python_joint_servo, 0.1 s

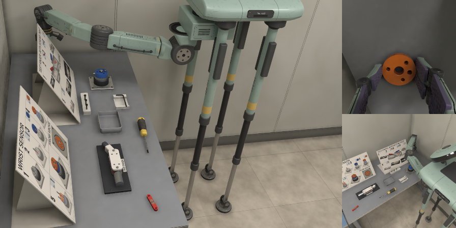R joints 3 97 97 54 80 89 140, 814 -326 19, 0 0 -100, 26 97 0, 57. Torso joints 588. Base. Camera 815 1570 1075, -28 -76 -59, -96 27 11
arm.servo_j([0.044, 1.700, 1.701, 0.935, 1.391, 1.547, 2.439])
arm.gripper.move(0.057)
torso.move(0.588)
base.move(0.000, 0.000, 0.000)

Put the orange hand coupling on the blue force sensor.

arm.gripper.move(0.048)
